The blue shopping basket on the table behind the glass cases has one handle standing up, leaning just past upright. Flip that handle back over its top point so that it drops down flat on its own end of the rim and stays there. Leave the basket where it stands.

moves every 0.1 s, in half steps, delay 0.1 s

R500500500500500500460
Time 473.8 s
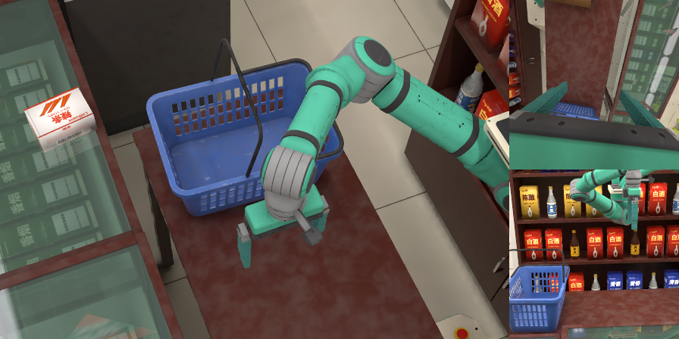C560 R520860418500600500407500464128e560827498

R500502514500500500460
R501504534500500500460
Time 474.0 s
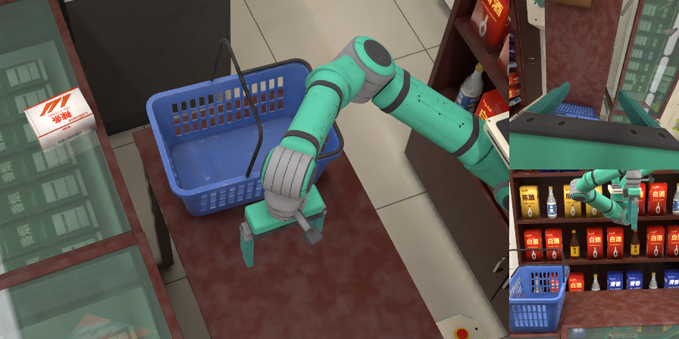C560 R520861420500600500407500464088e560827499

R500508562500502500460
R498512586500502500460
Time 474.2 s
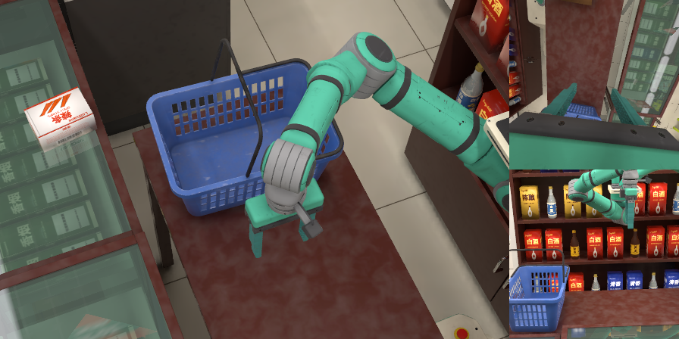C560 R520861425500600500407500464053e562828504

R499514604500502500460
R501516610502502500460
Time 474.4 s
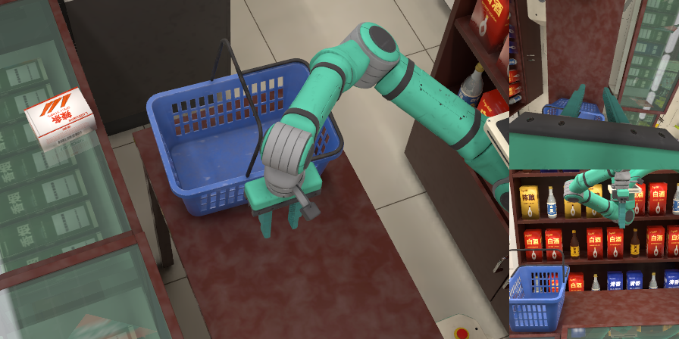C560 R520863436499600500406499465016e565830513

R501518612502502500485
R501516612e558498579
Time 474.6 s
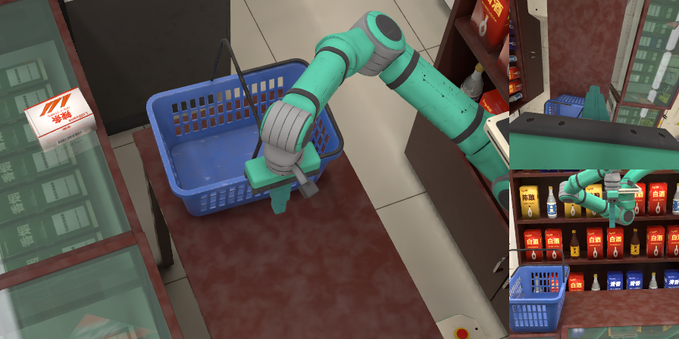C560 R520865449499600500406499466000e570832522

R499516614e562494572
R499518612502502500500
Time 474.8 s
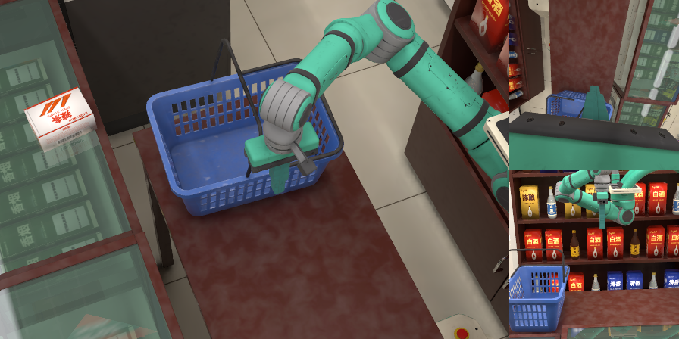C560 R520867464499600500406499466000e577832530

R499520612
R501520612e559506556
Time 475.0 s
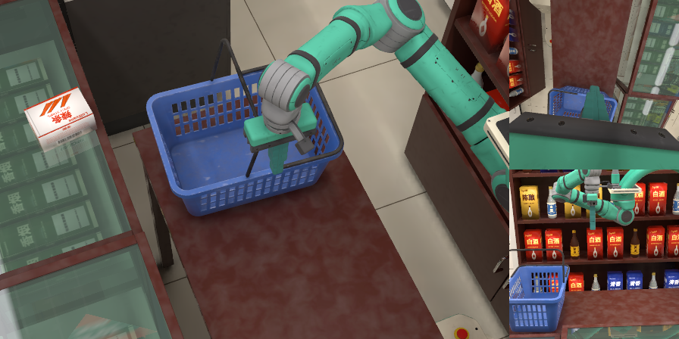C560 R520870476499600501406500467000e582834537

R499520612502502500500e565494552
R501520612e557504547
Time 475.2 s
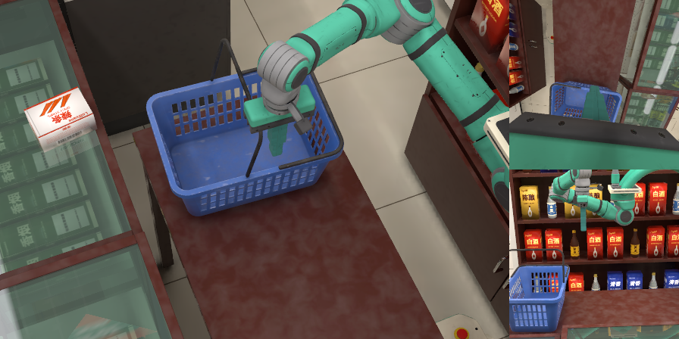C560 R520871485499600501406500467000e589834543

R499522612502502500500
R501524612
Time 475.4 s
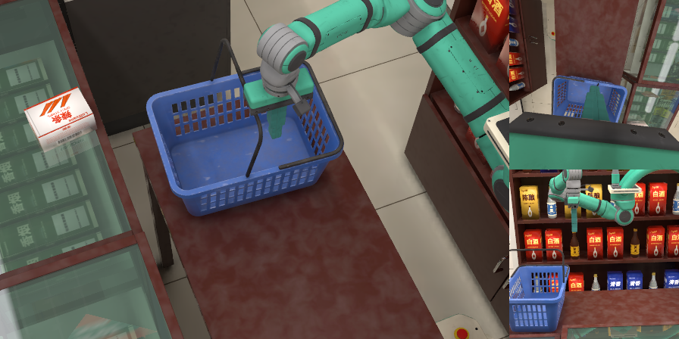C560 R520874500499600501405500468000e595836548

R499526610502502500500e551506535
R499528610e555494529
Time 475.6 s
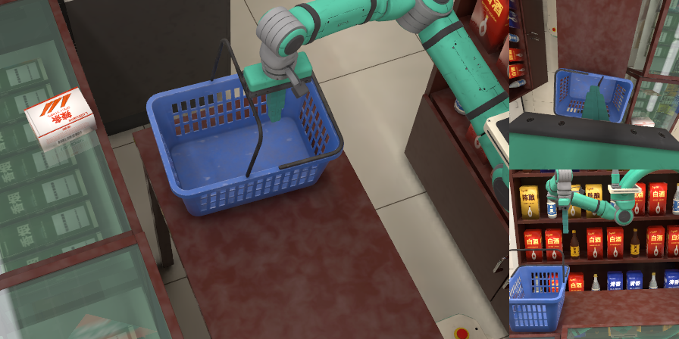C560 R520877509500600501405500468000e600838552

R501526610502502500500
R499530610
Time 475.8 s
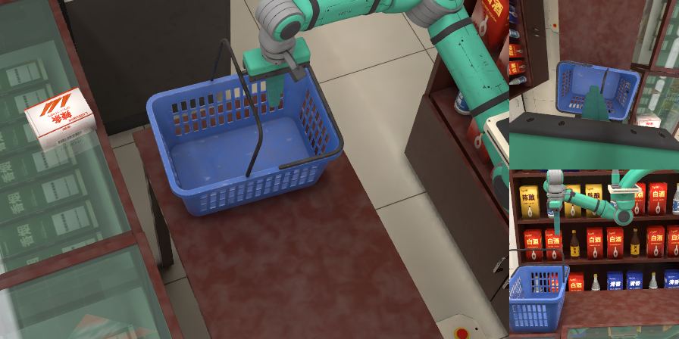C560 R520880524500600502405500469000e605838555

R499534606502502500500
R499534602502502502500
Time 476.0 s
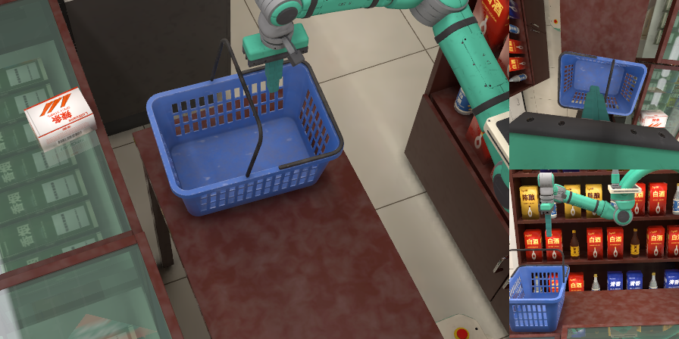C560 R520883533500600502405500469000e608841558

R500532584
R502526562502502500500
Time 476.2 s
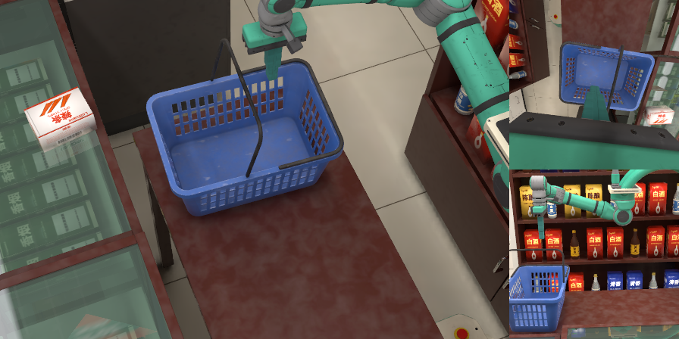C560 R520888544499600502405500470000e611844560

R499518536
hold
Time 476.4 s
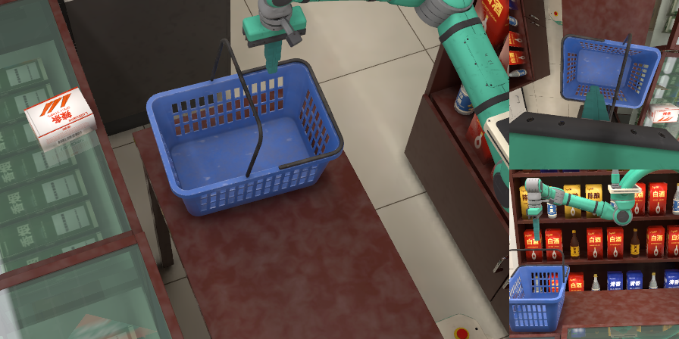C560 R520889547500600502404500471000e611845561

hold
hold
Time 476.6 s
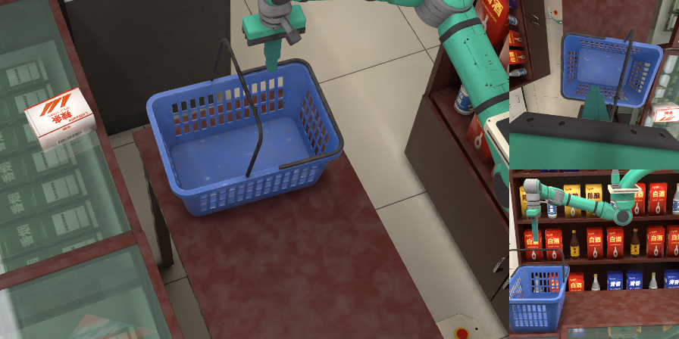C560 R520889547500600502404500471000e612845561

hold
R500518500
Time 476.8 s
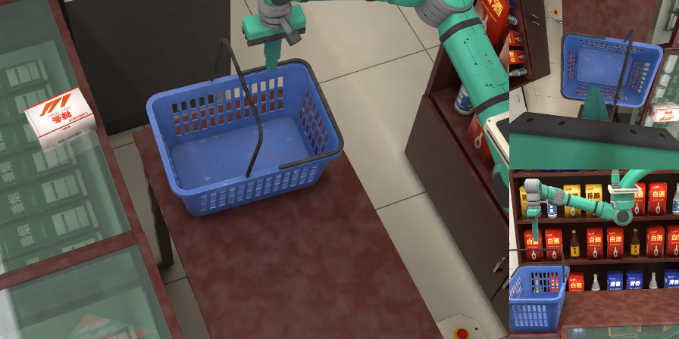C560 R520889547500600503404500471000e612845561

R498538500
R488552496
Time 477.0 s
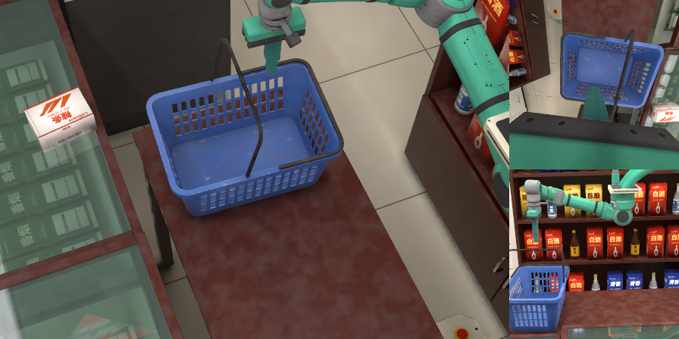C560 R519893547500600503404500471000e612847562

R474552493
R456536487
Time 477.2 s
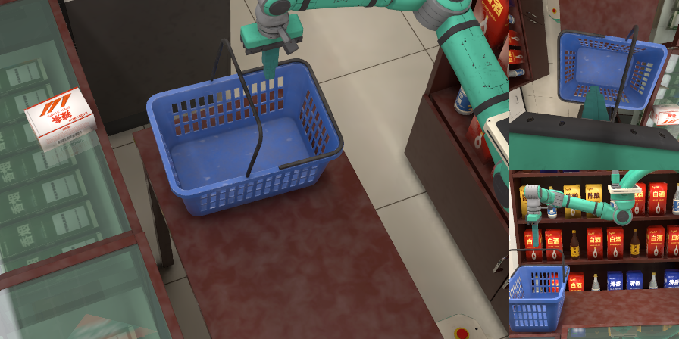C560 R517899547500600503404500471000e610850562

R442516481
R433504478
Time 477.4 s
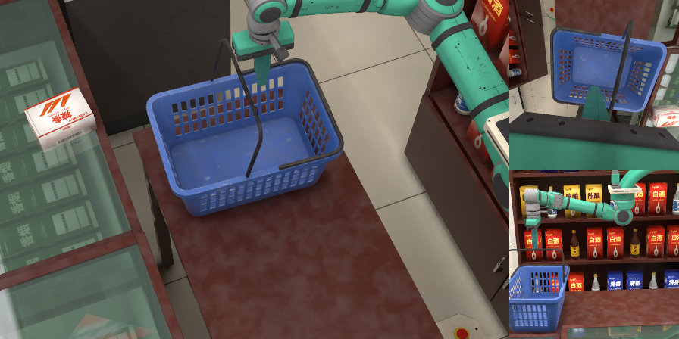C560 R511901544500600502404501471000e604851559

R431502480
R431500480
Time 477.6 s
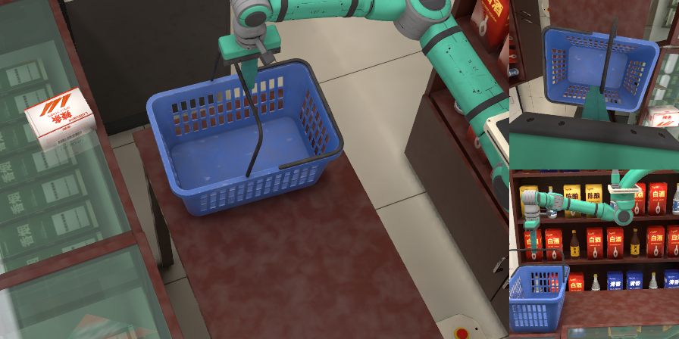C560 R503901542500600502404501471000e597851555

R431500480
R433504480
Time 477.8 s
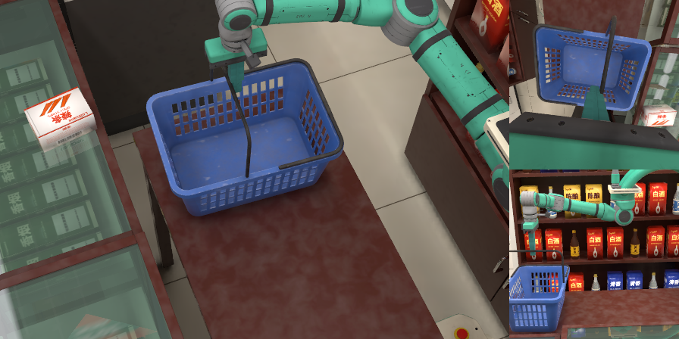C560 R496901540500600502404501471000e589851551

R435510480
R436518482
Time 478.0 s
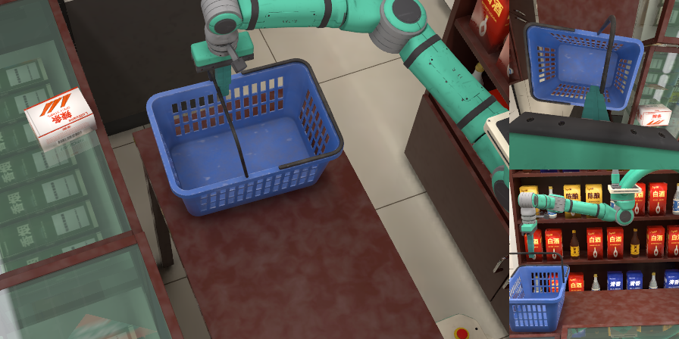C560 R487903537500600502404501471000e583852546

R438526482
R440532482
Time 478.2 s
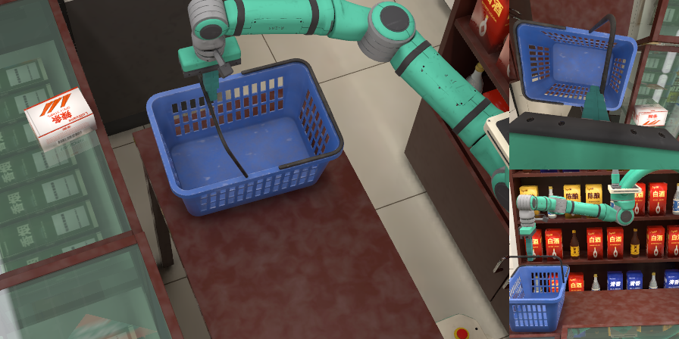C560 R480906535500600502404501471000e577853540

R444536483
R454534487
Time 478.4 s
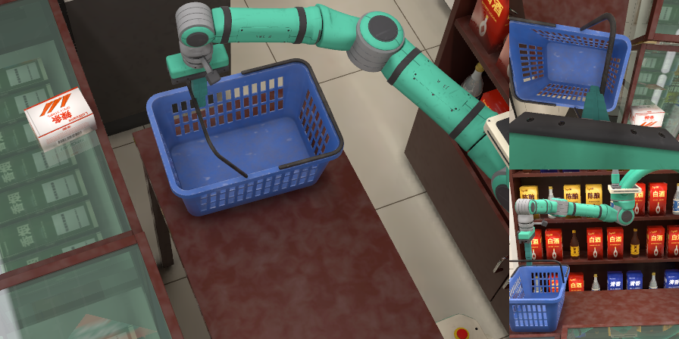C560 R474910534500600502404501471000e571855535

R466528489
R482518494
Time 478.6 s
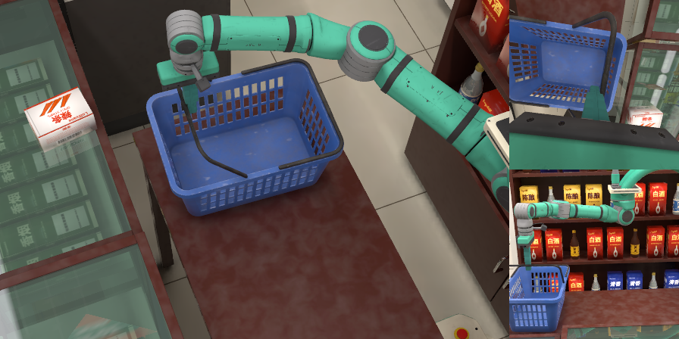C560 R471913532500600502404501471000e567857532

hold
hold
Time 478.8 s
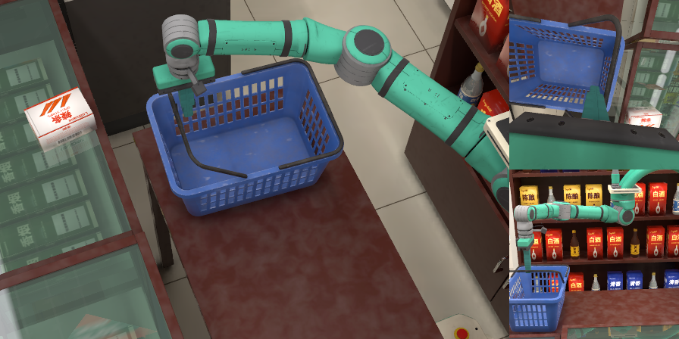C560 R471913533500600502404501471000e567857531

hold
hold
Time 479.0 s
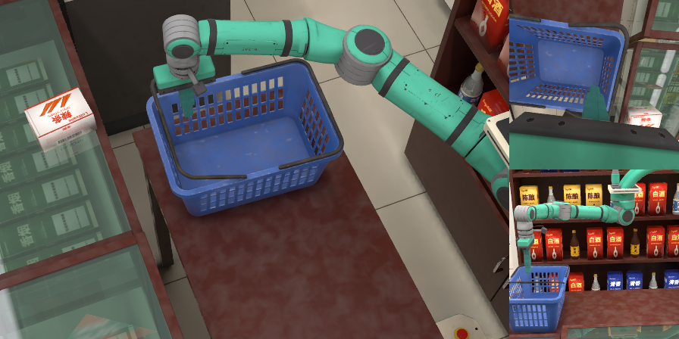C560 R471913533500600503404500471000e567857531

hold
hold
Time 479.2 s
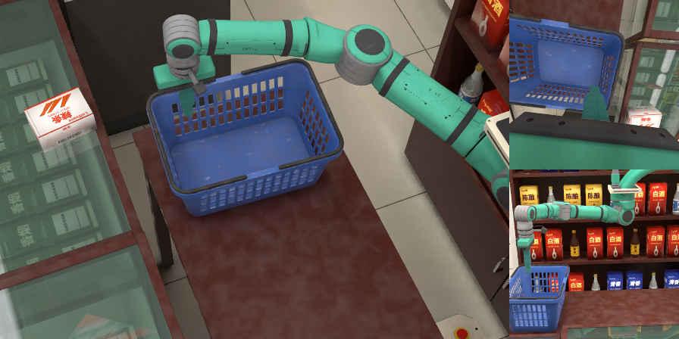C560 R471913533500600503404500471000e567857531

R502482500500500500540
R506464502500500500540
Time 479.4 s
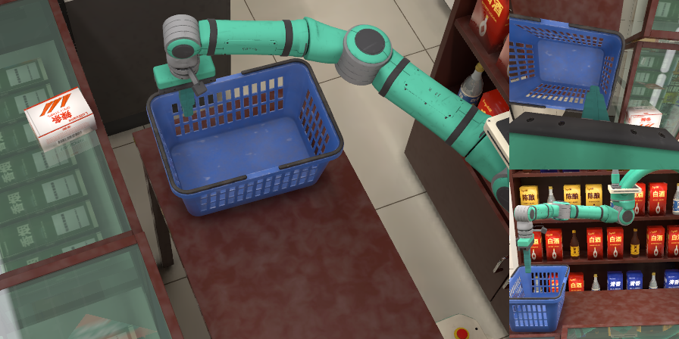C560 R471912533500600503404500471000e567857531

R510442502500500500540
R514428504500500500540
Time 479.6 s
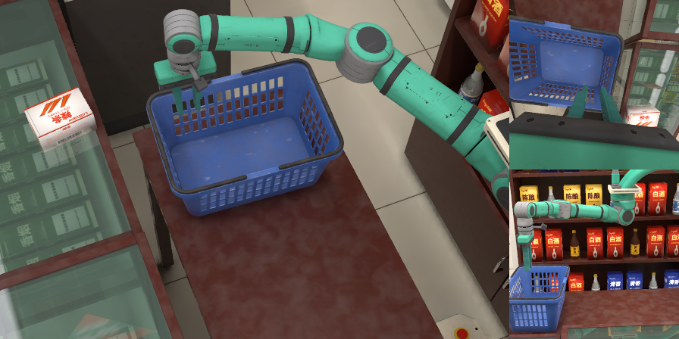C560 R472906533499600503404500471040e568854531

R516416502500500500540
R516420504500500500540
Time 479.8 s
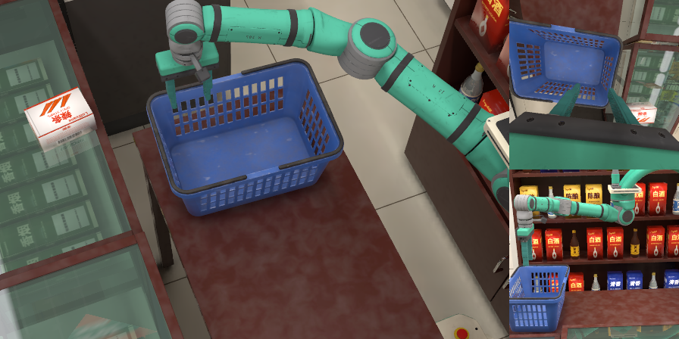C560 R474897533499600503404500471080e569849530

R512436502500500500540
R508456502500500500520
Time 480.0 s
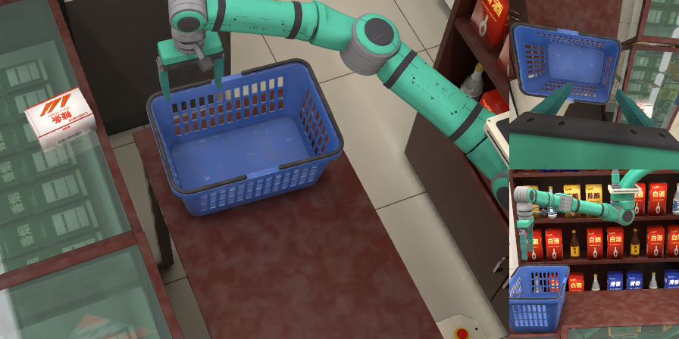C560 R475889533499600503404500471120e569845529

R504478500
hold
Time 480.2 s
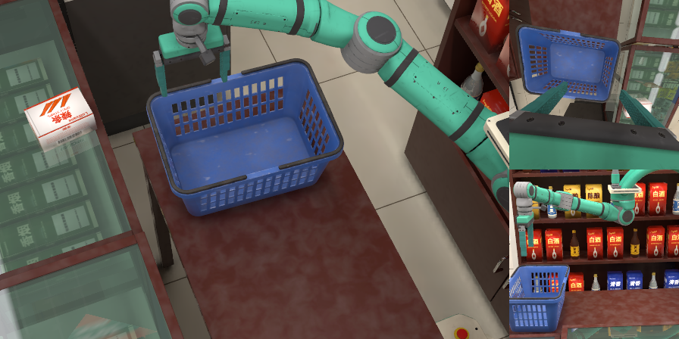C560 R476887533499600503404500471128e569843529

hold
hold
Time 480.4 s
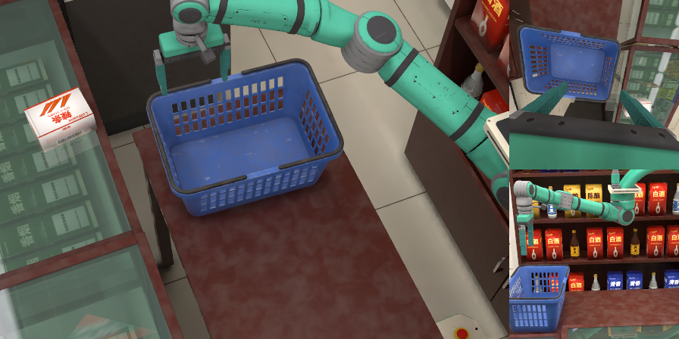C560 R476887533499600503404500471128e569843529

hold
hold
